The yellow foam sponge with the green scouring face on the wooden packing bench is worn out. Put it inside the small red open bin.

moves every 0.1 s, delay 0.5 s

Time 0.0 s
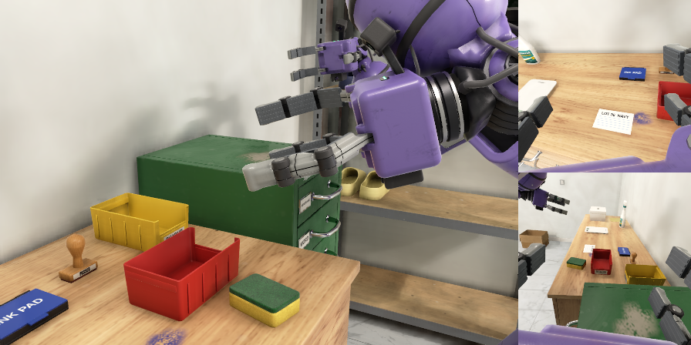C516 R536516536451507413414514550128e621574577 L499530364405529514513496599128e517464412

hold
L501503504500502497500
L502508511499504493500
L503512517499506489500
L504516522498508485500e502497524
L504517523497509484500e506493528
L505517524497509484500e501502532
L505519524496509484500e495512536
L504520524495509484500e496515537
L504521524495509484500
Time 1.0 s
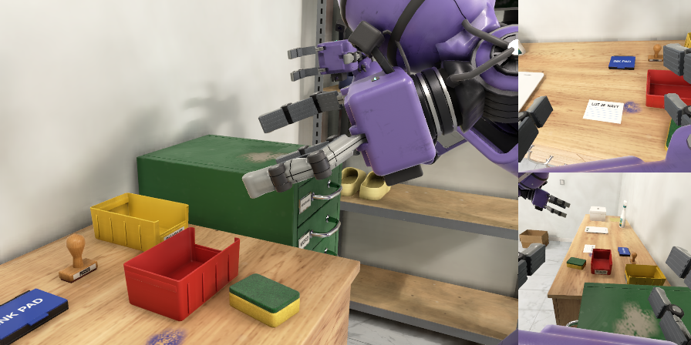C516 R535516536451507413414514550128e621574577 L501535371413544521521495598128e516465419

L504521524494509484500
L504522524493509485500
L504523524493510486500
L504525525493510486500
L504527525492510487500
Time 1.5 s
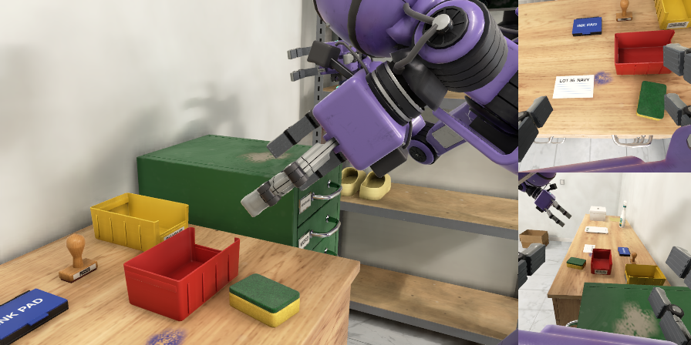C516 R535516536451507413414514550128e621574577 L503544382432567529534495594128e516469434

L503532526491511488500
L501537526491513490500e513533540
L499537521492512492500
L498533514494510495500
L498522507497507498500
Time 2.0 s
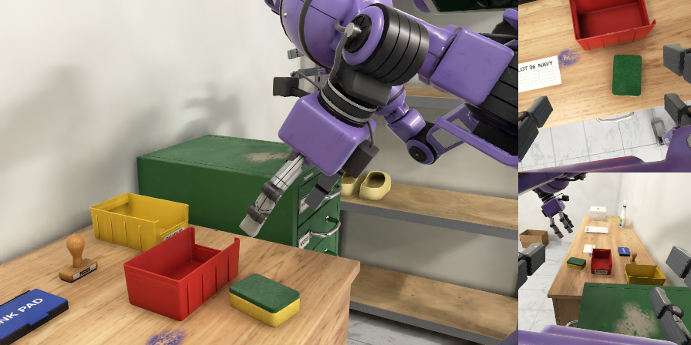C516 R535516536451507413414514550128e621574577 L505557396458586528550496587128e517482457

L499509503
hold
L501500500500500500500
L500500500500500500475
L499509501
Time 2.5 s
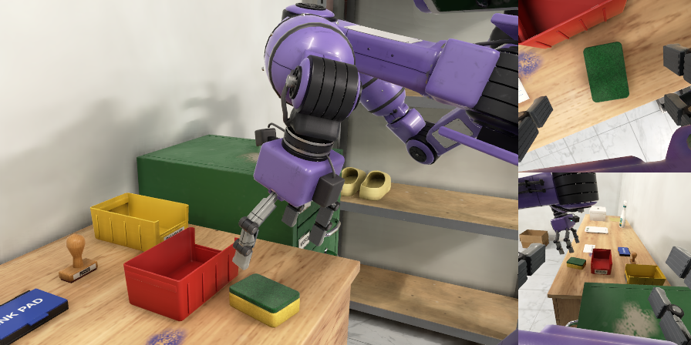C516 R535516536451507413414514550128e621574577 L505576407477595522566499575128e522500476

L497522503
L495530505500500499500
L495530505e498519500
L496525504
L498518503501500500500
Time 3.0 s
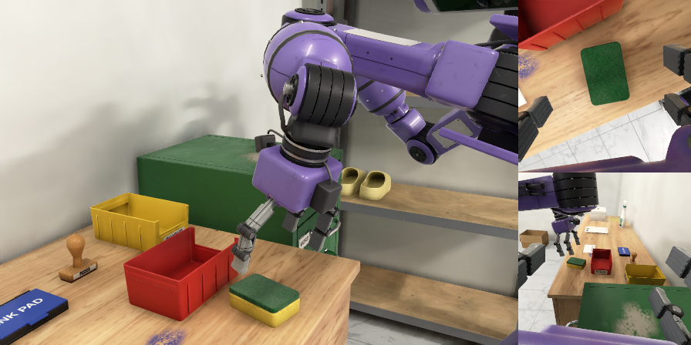C516 R536516536451507413414514550128e621574577 L505578407477595522567499574128e522502476

L499510502
hold
L500500500
hold
L500500500500500500460
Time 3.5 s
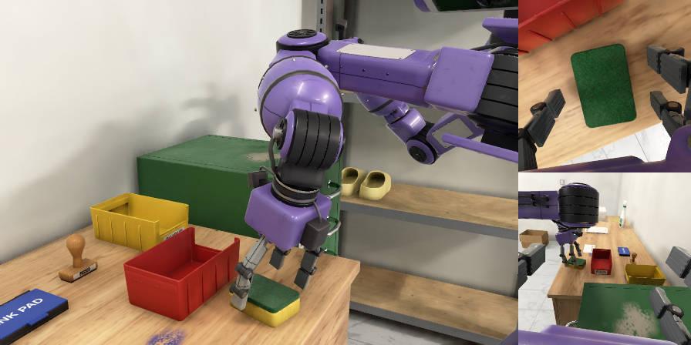C516 R535516536451507413414514550128e621574577 L503592410479595522567498574103e521511477

L500500500500500500460
L500500500500500500460
hold
hold
L500500500500500500460
L500500500500500500471
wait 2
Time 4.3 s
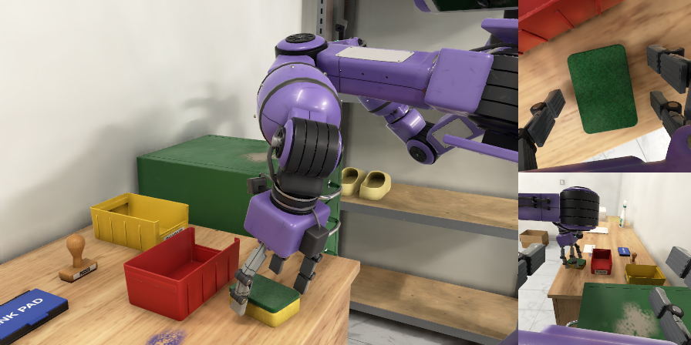C516 R536516536451507413414514550128e621574577 L503594410479595523567497574102e521513477

hold
hold
hold
hold
L499494500499500500500
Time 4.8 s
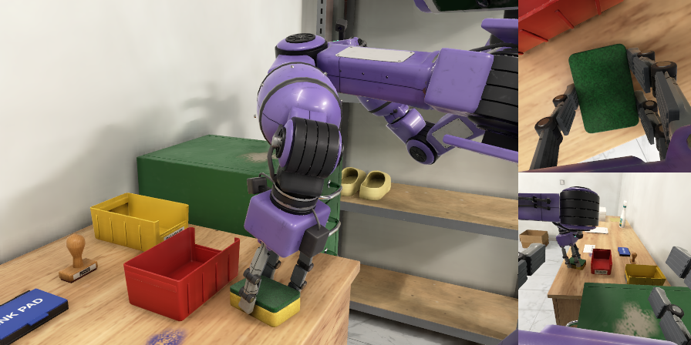C516 R536516536451507413414514550128e621574577 L503594410479595523567497574062e521513477

L499483500
L496469502498497501500
Re499500500 L492459504496495501500e520471515
L486456507495494500500
L478458510496493499500
L470466514497493498500
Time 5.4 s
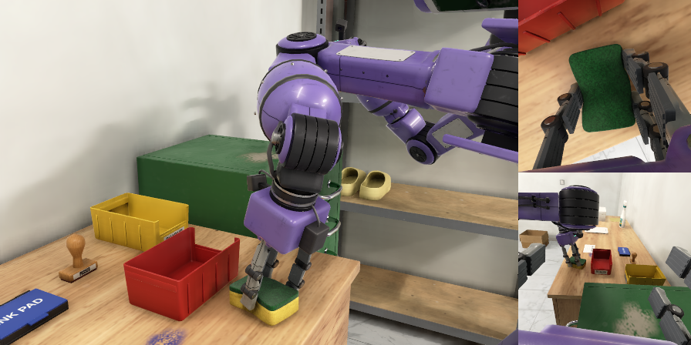C516 R535516536451507413414514550128e621574577 L503592410479595522567498574054e521513478

L463476517498494498500
L459488520500494498500e505498503
L458500521501494497500
L462509518502495497500
L471515514502496497500
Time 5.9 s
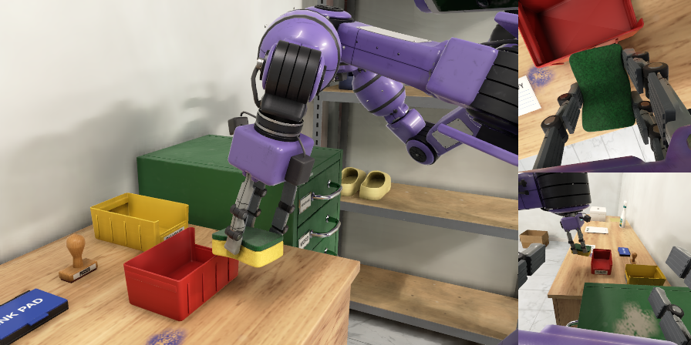C516 R536516536451507413414514550128e621574577 L495570414477596513559503581054e532500485

L483513508502498498500
L494506503
L499501501
hold
hold
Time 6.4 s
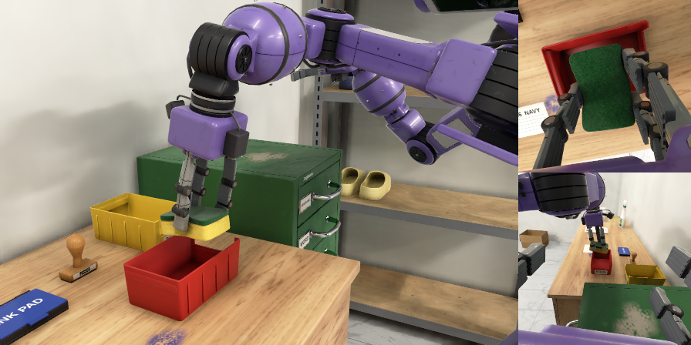C516 R536516536451507413414514550128e621574577 L474568424482598511550499586054e533501487

L500512499
L500529499
L500540500e497521502
L500541500e497520501
L500533500
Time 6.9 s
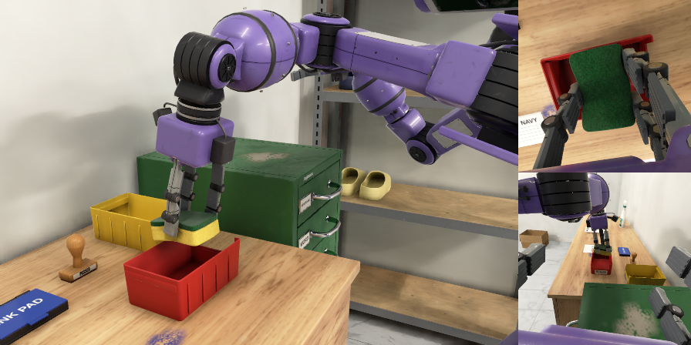C516 R536516536451507413414514550128e621574577 L471570426483598512549498587054e531503486

L500523500
L500513500
hold
hold
L500500500500499500531
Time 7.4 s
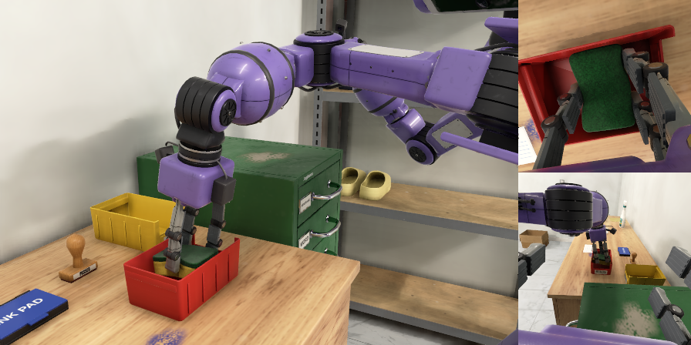C516 R535516536451507413414514550128e621574577 L471587425483598512549498587054e530511486

hold
hold
hold
hold
hold
hold
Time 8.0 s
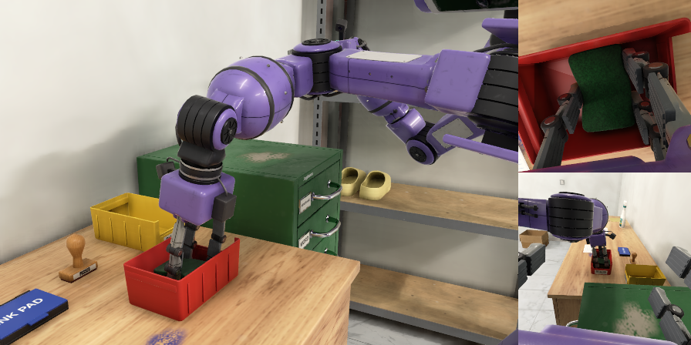C516 R536516536451507413414514550128e621574577 L471592425483598512549498587054e529515486

L500488500
L500469500
L501454500
Re499500500 L501447500e506468499
L500447496501500503500e504465495
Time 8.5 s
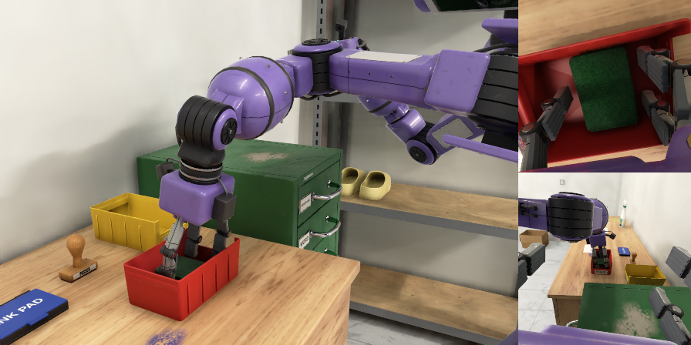C516 R536516536451507413414514550128e621574577 L471592425483598512549498587085e529515486

L500450489504500508500
L501465489504500508500
L500485494
L499498499
hold
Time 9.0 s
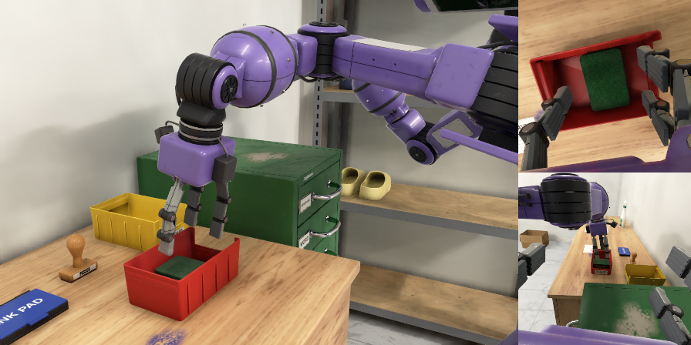C516 R536516536451507413414514550128e621574577 L471574425482598512549498587085e531505486

hold
hold
hold
hold
hold
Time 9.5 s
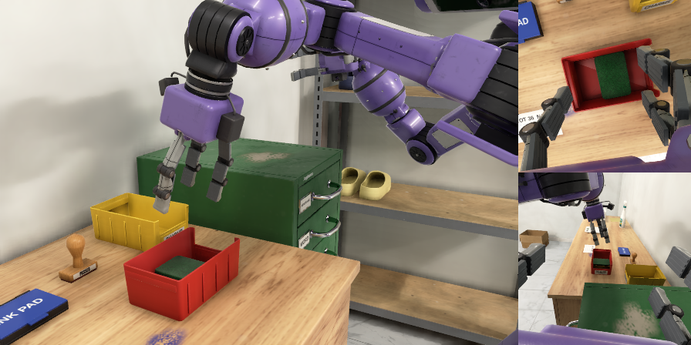C516 R536516536451507413414514550128e621574576 L471559422474595516549498587085e532495483

hold
hold
hold
hold
hold
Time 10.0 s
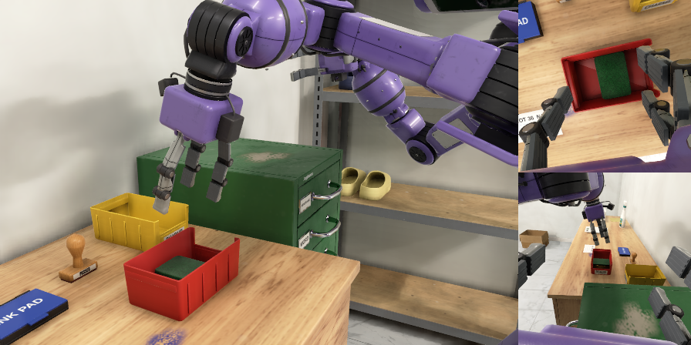C516 R535516536451507413414514550128e621574576 L471559422474595516549499587085e532495483

hold
hold
hold
hold
hold
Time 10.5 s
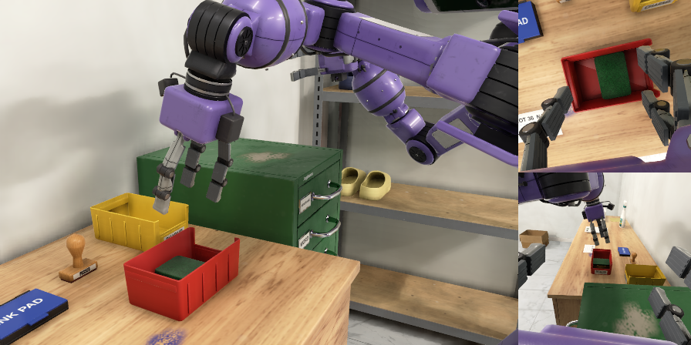C516 R535516536451507413414514550128e621574576 L471559422474595516549499587085e532495483

done
